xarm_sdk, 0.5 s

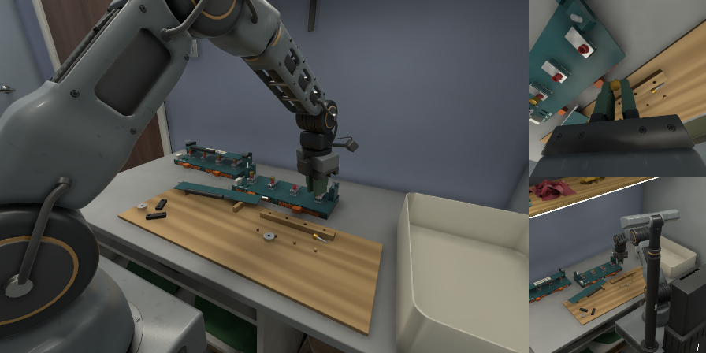R 563 -157 99, 12 -7 -99, -53 -85 0, 14. Base. Camera 11 -287 377, 81 42 -41, 46 -89 1
arm.set_servo_cartesian([563.0, -156.6, 98.8, -180.0, -7.9, -31.8])
arm.set_gripper_position(122)
base.move(0.0, 0.0, 0.0)

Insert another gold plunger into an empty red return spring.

arm.set_servo_cartesian([625.7, -139.3, 89.4, -180.1, -29.8, -32.8])
arm.set_gripper_position(86)
